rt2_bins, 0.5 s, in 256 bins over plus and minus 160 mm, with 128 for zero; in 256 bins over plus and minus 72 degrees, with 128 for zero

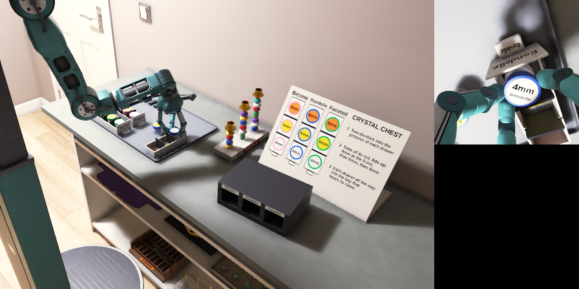R 454 -99 907, 0 0 -100, -81 -58 0, 26, tips 0 -10 152, 37 22 152, -9 5 153. Base. Camera -388 -1073 1728, 62 54 -57, 68 -74 3

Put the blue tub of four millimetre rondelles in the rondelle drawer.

0 128 128 124 128 128 128 236 128 127 129 137 133 129 128 128 128 128 128 128
